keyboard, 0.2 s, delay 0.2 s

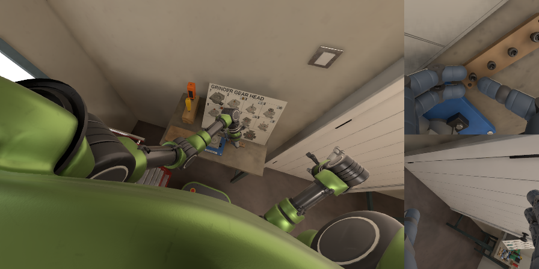R 544 676 171, 59 64 48, 50 -77 41, 126, tips 0 -75 146, 12 74 147, -12 74 147. L 180 905 355, 0 100 0, 50 0 -87, 12, tips 0 15 129, 12 -14 131, -12 -14 131. Base. Head 20 66. Camera 918, 0 91 41, 100 0 0

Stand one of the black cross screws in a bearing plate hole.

L> d1 r6 w1
